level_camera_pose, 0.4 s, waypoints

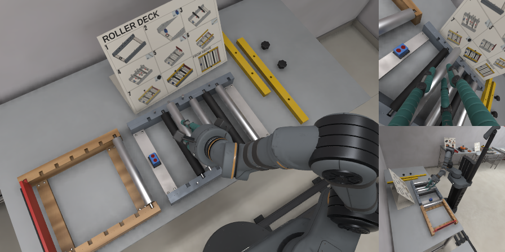R 32 821 335, -33 77 55, -39 -64 66, 36. Base. Camera 1783, 4 92 39, 100 -5 0
R508705334467577555461436566036 B500500500

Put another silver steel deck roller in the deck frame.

R515709338467577555461436566032
